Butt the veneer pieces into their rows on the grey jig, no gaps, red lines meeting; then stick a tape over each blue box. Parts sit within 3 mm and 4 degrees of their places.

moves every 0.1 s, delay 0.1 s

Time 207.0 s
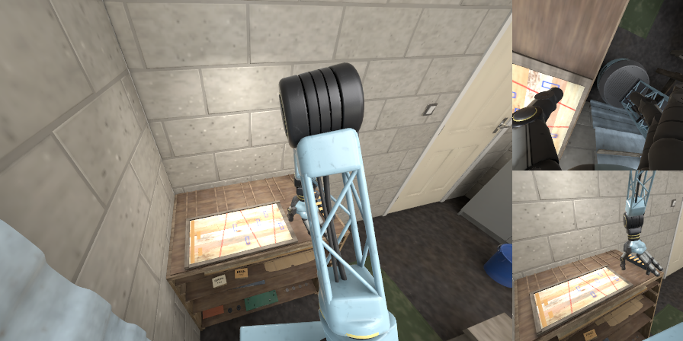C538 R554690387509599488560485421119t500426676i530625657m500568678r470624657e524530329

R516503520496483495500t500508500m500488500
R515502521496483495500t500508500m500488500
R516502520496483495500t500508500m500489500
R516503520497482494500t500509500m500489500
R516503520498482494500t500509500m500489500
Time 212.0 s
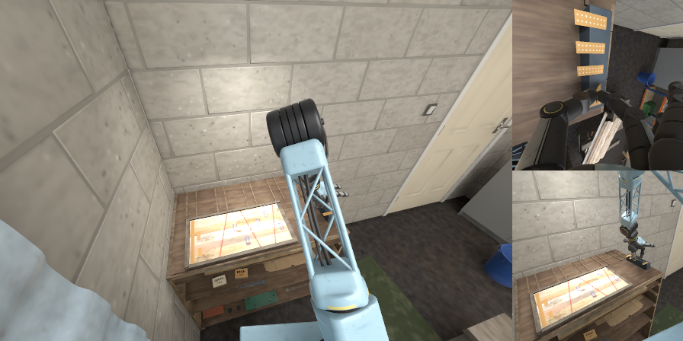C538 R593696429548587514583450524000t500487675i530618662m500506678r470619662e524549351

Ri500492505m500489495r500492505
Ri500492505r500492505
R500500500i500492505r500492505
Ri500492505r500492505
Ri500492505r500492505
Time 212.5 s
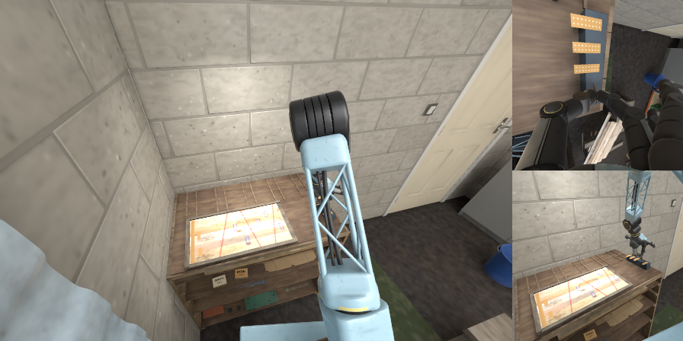C538 R594692430543590513586455525000t500487675i530606670m500506678r470607670e533545349

R495499500500497500500t500503499i500498501m500495498r500498501
R486496500500493501500t500500501i500505497m500499500r500505497e502492492
R469494501500484501500t500499500m500501500e501486486
R451495502499474502500e498483481
R437497501499466502500t500499499m500501499e498482480
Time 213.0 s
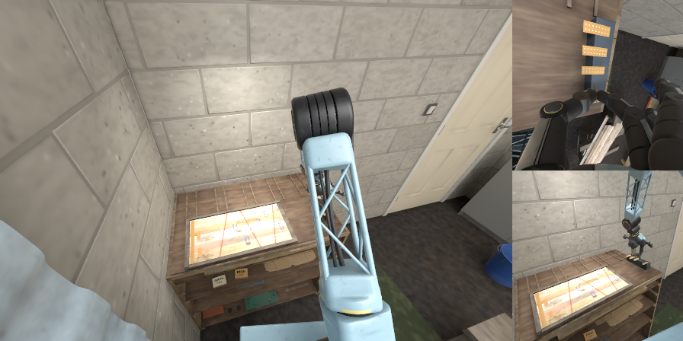C538 R588691430540590517583456534000t500486676i530605671m500507678r470605671e533542346

R431499502498463502500t500498500m500501500e503484482
R430500503498462503500t500494500i500501499m500505500r500502499
R430501503498462503500t500492500i500510494m500509500r500510493
R430505503497462502500t500491500i500513491r500513491
R429509504497461502500t500493500i500513490r500513490
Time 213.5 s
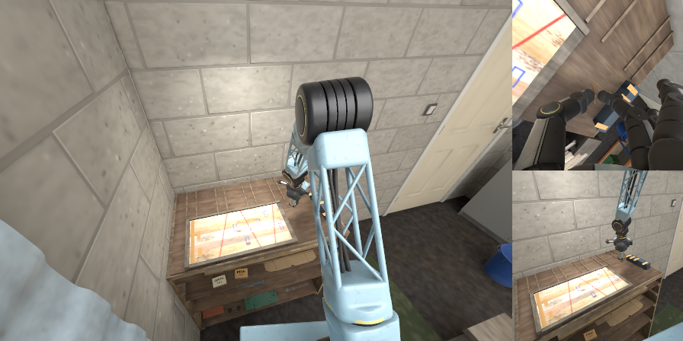C538 R552690432520592534545460580007t500481675i530609669m500512678r470609669e534535338

R431514504497462502500i500509493r500509493
R434515504497464502500i500506495r500505495
R444513504498469502500i500503497r500503497
R460511503498478502500t500500501
R478507502499488502500t500501500
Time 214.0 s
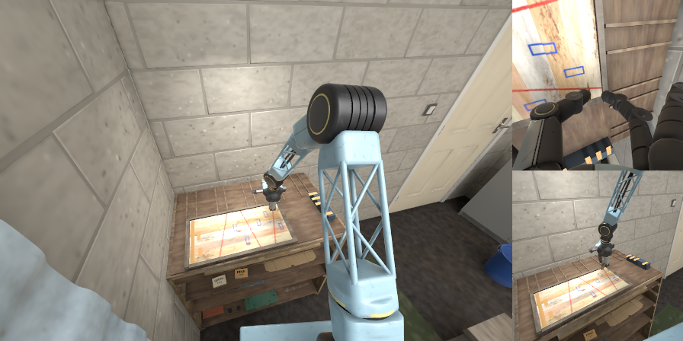C538 R517696433496594535487465593018t500475676i530622659m500517678r470623658e544539344

Rt500502500i500503497
R498501500500499501500t500503500i500503497
Ri500503497
Rt500502500i500506494
Rt500502500
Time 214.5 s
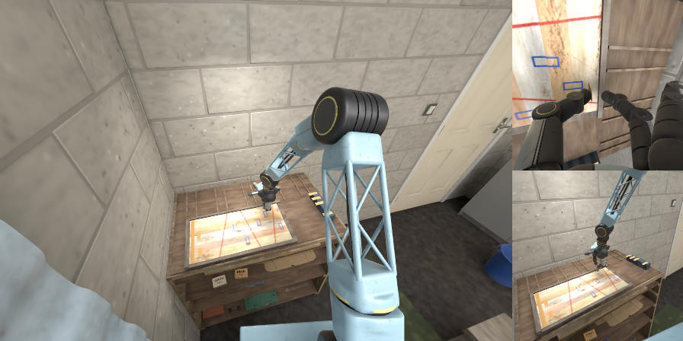C538 R511698434491594533477466591016t500477676i530618663m500517678r470624657e547542347

hold
hold
hold
R501502498
R502505495500499499500
R502506494497499498500e506504504
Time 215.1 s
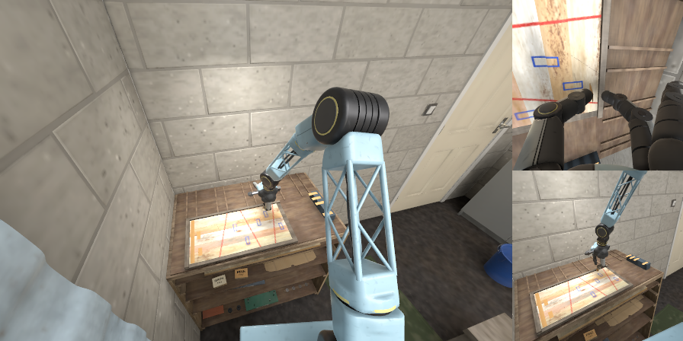C538 R511699434491594533477466591014t500479676i530619662m500517678r470624657e548542348

R501505495493499498500
R502506497489500497500
R501506497486500497500
R499506496484500496500
R500506497483500496500
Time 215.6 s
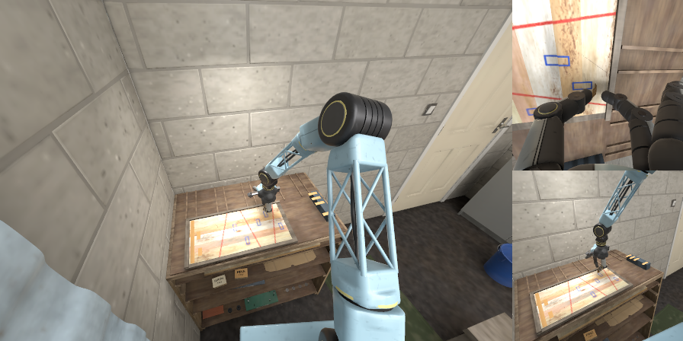C538 R512702431495598519475480595014t500479676i530619662m500517678r470624657e555547353

R500506498482500496500t500499500
R500505499482500496500
R500504500486500496500
R500502500490500497500
R500501499
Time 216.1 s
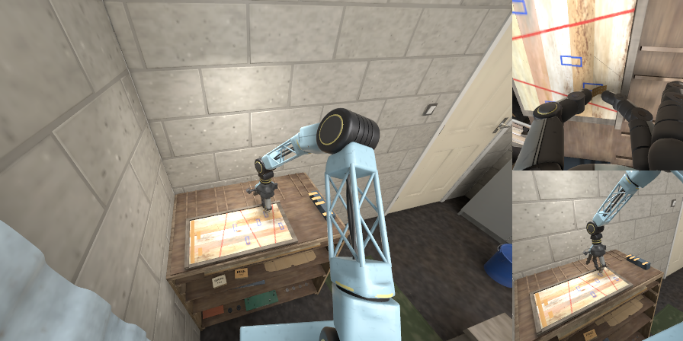C538 R512705429503599490475511596015t500478676i530619662m500517678r470624657e557560363

hold
R500500499500500500500
hold
hold
hold
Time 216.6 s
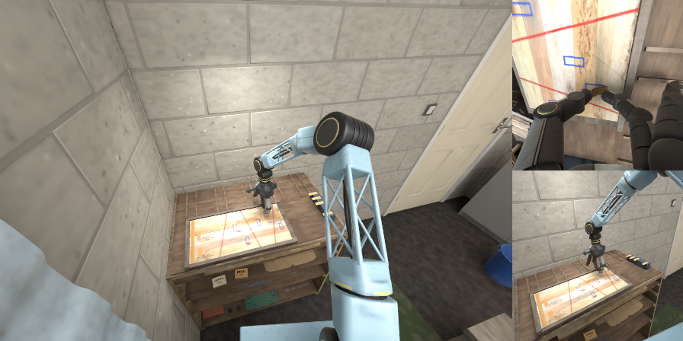C538 R512705429504599485475515596015t500478676i530619662m500517678r470624657e557562364

R500501499
R501502498
R501503498
R500503499
R499504499
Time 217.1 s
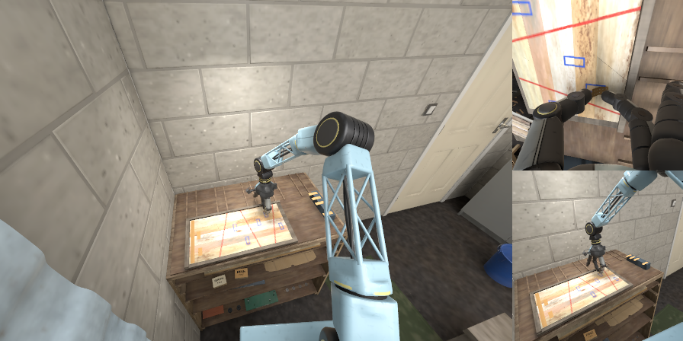C538 R512706428504599485475515596015t500478676i530619662m500517678r470624657e557562364

R500505500
R501505499t500501500
R501504499
R500503498
R500502499
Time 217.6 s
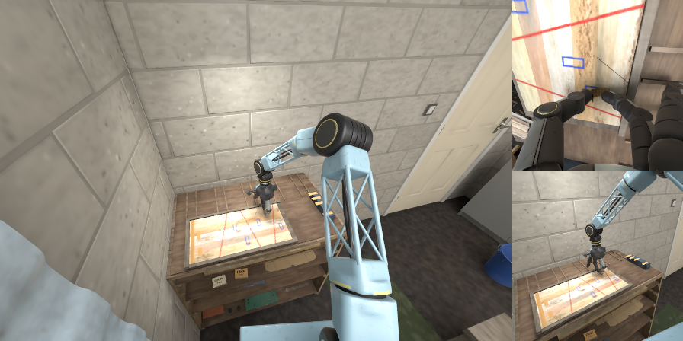C538 R512708428504599485475515596015t500478676i530619662m500517678r470624657e557564365

R500502499
R500502500
R500503499503500501500t500501500
R501504499506500501500i500505496m500499500r500499501e504494496
R501503498505499501500i500504496r500498502e504495497
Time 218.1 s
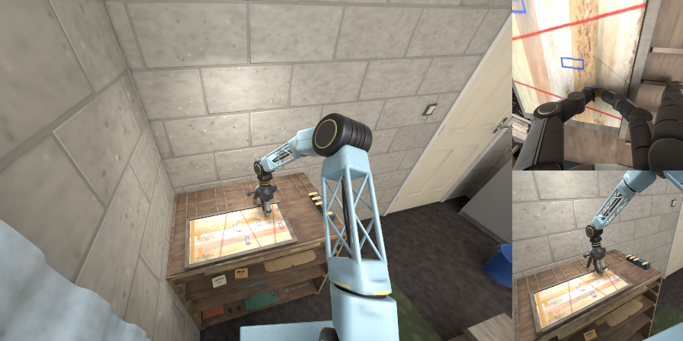C538 R512709428503599487475514596014t500479676i530619662m500516677r470624657e557563365

Ri500503497r500497503
hold
hold
R501503497i500505496r500499501
R501504495t500500499m500503501r500500499
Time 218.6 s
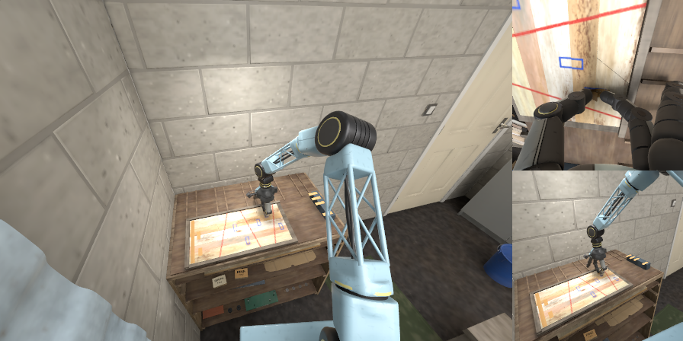C538 R513710428503600491474509596012t500479676i530618663m500515677r470621660e558562364

Rt500497500m500506501r500502498
Rt500495500i500504496m500508501r500504497
hold
Rt500496500i500503497m500508502
Ri500505496m500509503
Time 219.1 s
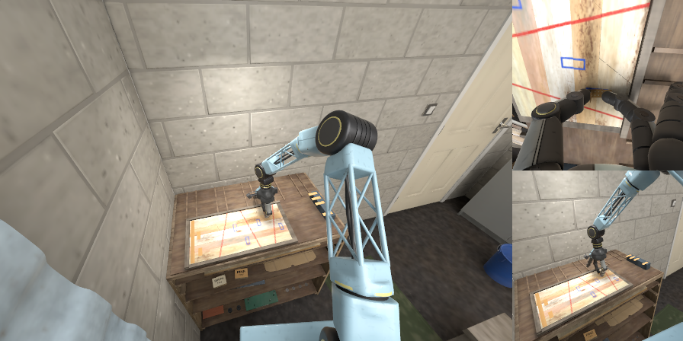C538 R513710427502600492474509596019t500476676i530621660m500518676r470624657e558561364

Rt500497500m500511504
R500502498t500493500i500502498m500516504
R501502497t500493500m500518504
R501502496t500494500m500519504
R501503496m500519504
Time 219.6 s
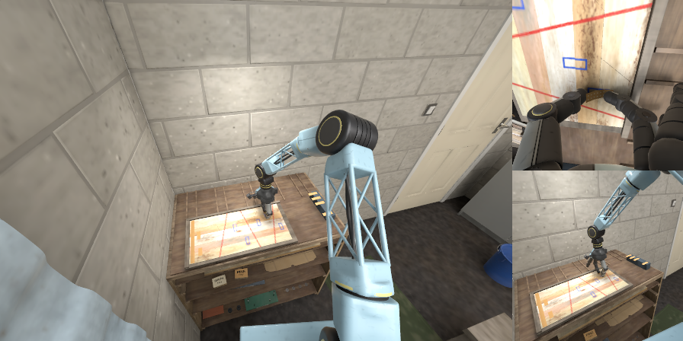C538 R513710426503600492474509596028t500470676i530625657m500522676r470625657e558561363

Rm500519504
R500503499t500501500m500517504
Rm500516504
Rm500517504
Rm500517505
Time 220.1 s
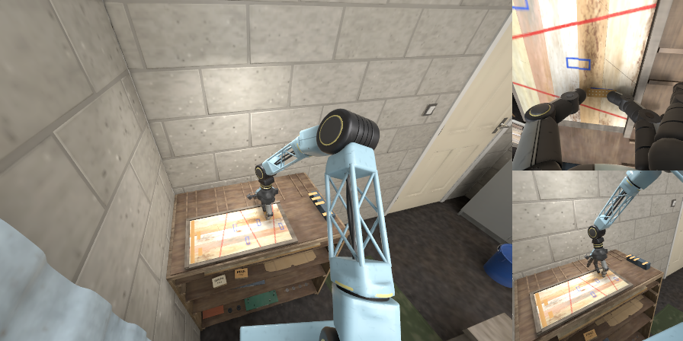C538 R513710425503600492474509596036t500468676i530624657m500527677r470625657e558560363

Rt500499500m500519504
R500500501500501500500t500496500m500522504
R501494499501501501500m500523503
R504492489m500520502
R507494474m500500499
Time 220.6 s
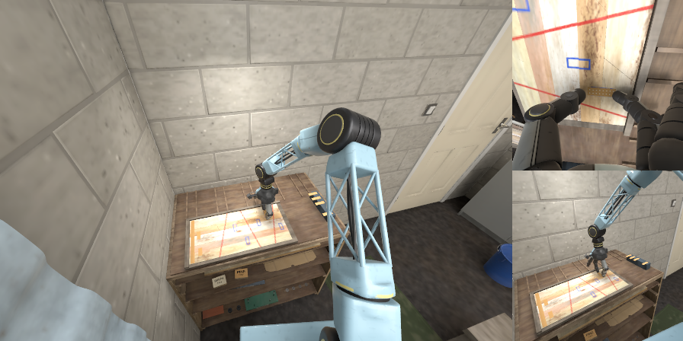C538 R513708424502600493475508597054t500466676i530624657m500543680r470625657e558558361

R508498470m500487498
R506501475m500485498
R504504487m500490499
R501505495
R499506502m500498500
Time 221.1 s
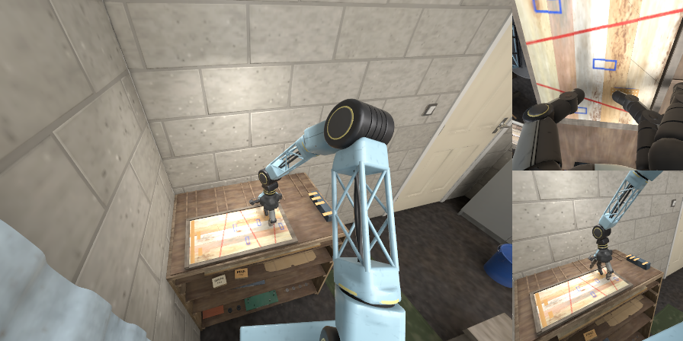C538 R516707413502600493475507597048t500465676i530624657m500536678r470625657e560552356

R498506505
R498505507
R498503509
R498503511
R497502512m500506501
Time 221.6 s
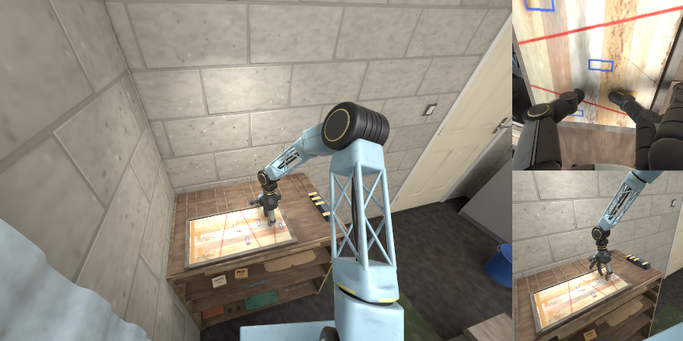C538 R516710415502600493475507597041t500465676i530624657m500529677r470625657e559554358

R497502511m500508502
R497501512m500509502
R498498508502500500500m500509503
R500494505505500501500m500510503e502493494
R500490501505500501500e504490491
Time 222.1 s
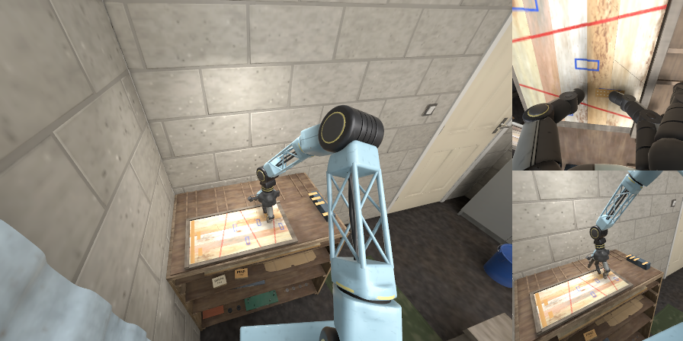C538 R514709421502600494475507597044t500465676i530624657m500532677r470625657e558556360

R501487500m500500499
R509482502503505501500m500496499
R520476505505513501500
R539475507510524501500
R556480511514535500500
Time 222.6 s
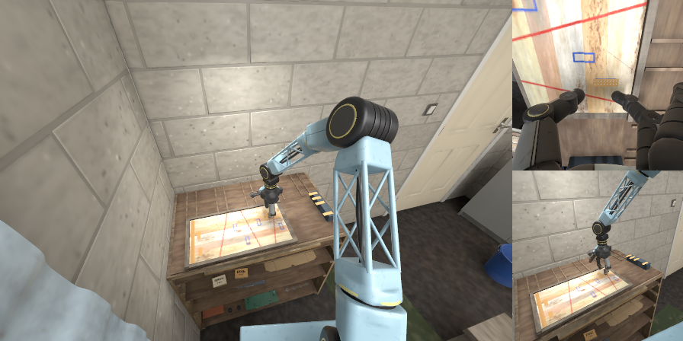C538 R518701422500600502483498599047t500465676i530624657m500535678r470625657e560548353

R559487512515537498500
R553494511514533496500
R546500510512529495500m500499500
R543501509511528494500e465497498
R541501509509526493500e466502502
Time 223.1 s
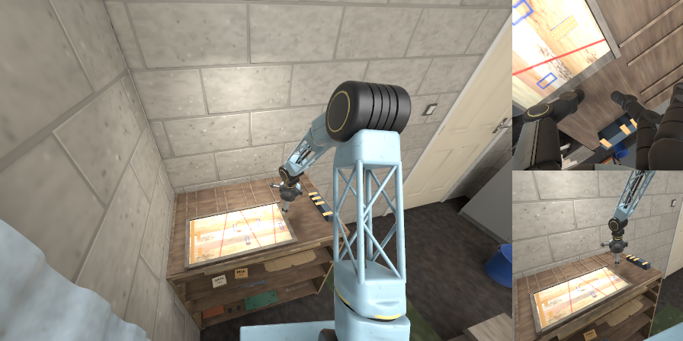C538 R546695428510597523540474588046t500465676i530624657m500534678r470625657e551537342

R538501509508525492500e461507505
R537501510508525492500e456511508
R541502511508527490500e452518513
R546503512508530488500e452527519
R545503513507529487500
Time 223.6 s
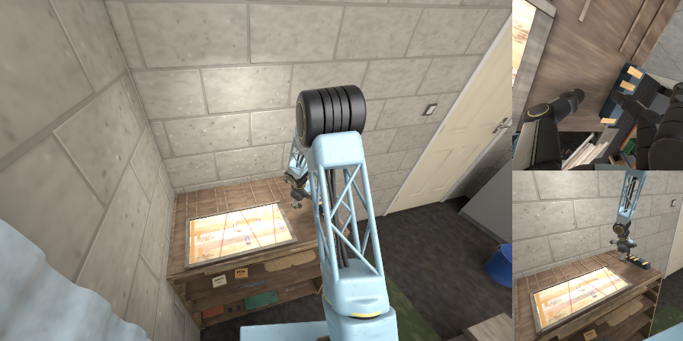C538 R568695433534590527572457555046t500465676i530624657m500534678r470625657e533541346

R536502510505523489500
R525502507502516492500
R512502504501508495500
hold
hold
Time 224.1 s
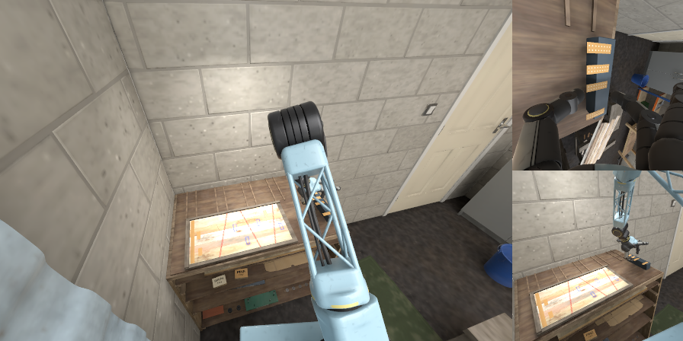C538 R585696437555582517579443523046t500465676i530624657m500534678r470625657e522553353

hold
hold
hold
hold
hold
R503509501500501500500t500502500m500497500
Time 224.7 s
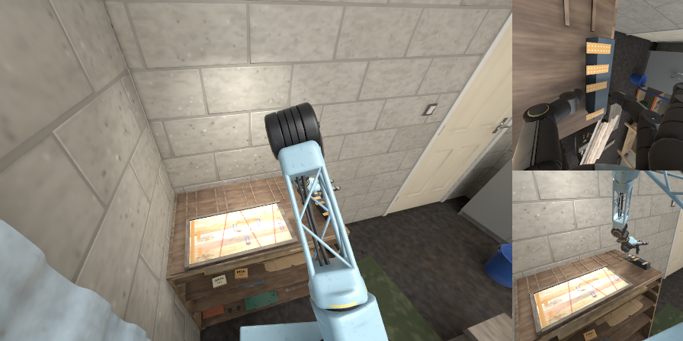C538 R584696437555581517578442523046t500465676i530624657m500534678r470625657e520553354

R505517501500502500500t500505500m500494500
R507519502
R507515502t500505500m500494500
R506508501t500505500m500494499
R505504501t500504500m500494499
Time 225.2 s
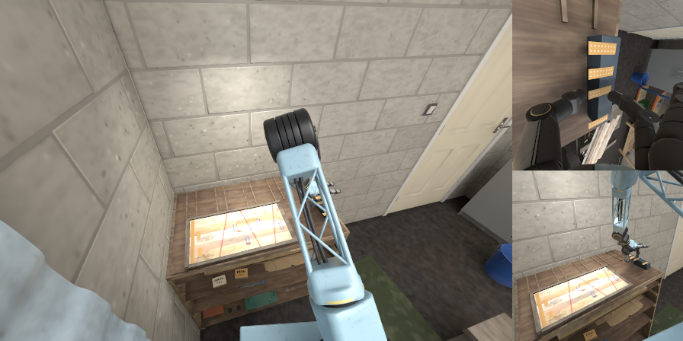C538 R587703438556581516578442522035t500469676i530624657m500528678r470625657e520558358

R503500500t500504500m500495500
R502499500t500504500m500496500
R501498500t500504500m500496500
R500498500t500504500m500495500
R499498499t500504500
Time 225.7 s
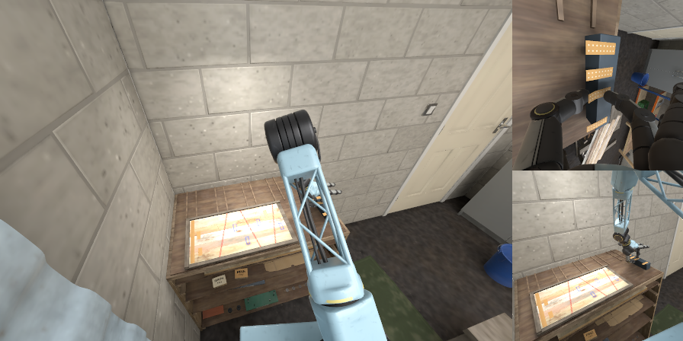C538 R588704438556581516578442522022t500475676i530624657m500520678r470625657e521559359

R499498499t500504500m500496500
R499499500t500504500m500495500
R498499500t500504500m500495500
R498500499t500504500m500495500
R498500499t500504500m500495500
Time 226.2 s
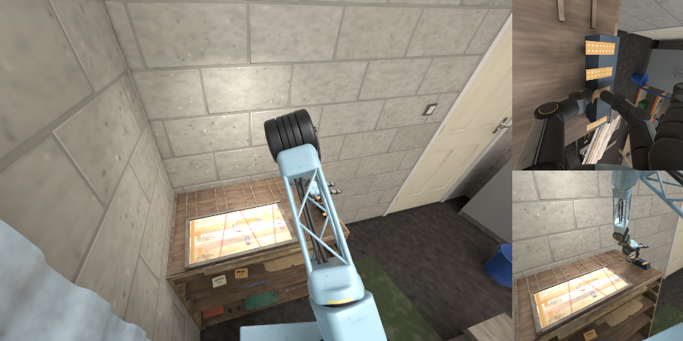C538 R588703438556581516578442522009t500481676i530624657m500513678r470625657e520558358

Rt500504500m500495500
Rt500504500m500496500
Rt500504500
R500499500t500504500
R501495500t500504500m500499500
